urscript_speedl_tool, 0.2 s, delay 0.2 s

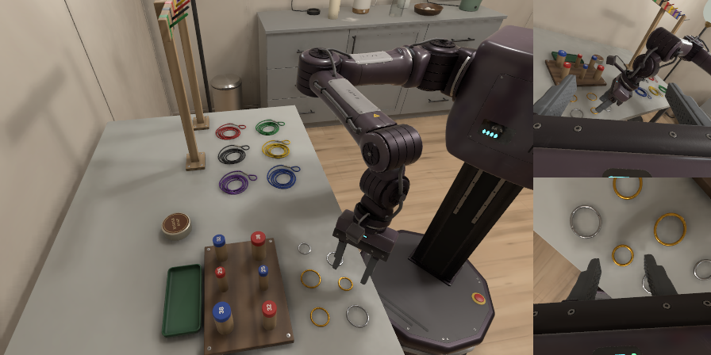R 171 581 341, -18 95 -26, -83 0 56, 52. L 367 346 191, -85 7 52, 46 -37 81, 110. Camera 629, -1 68 74, 100 1 0

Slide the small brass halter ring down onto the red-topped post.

speedl(in_tool([0.012, 0.001, 0.044, 0.00, 0.00, 0.00]), a=5) # right
rq_move(134) # right
speedl(in_tool([0.000, 0.000, 0.000, 0.00, 0.00, 0.00]), a=5) # left
rq_move(0) # left
